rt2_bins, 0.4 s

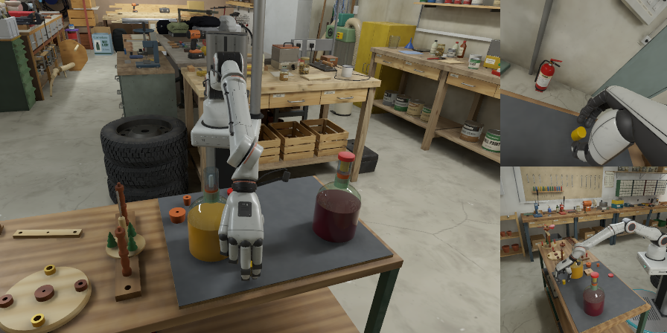R 876 222 45, 0 1 -100, 100 9 0, 40, tips 22 35 177, 33 97 179, 9 97 178, -14 57 94, -30 56 84. Base. Camera 1564 261 690, -89 -6 -46, -9 100 3

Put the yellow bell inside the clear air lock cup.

0 128 128 128 128 128 128 213 128 131 128 128 124 127 128 124 128 128 128 128 128 128 128 128 128 128
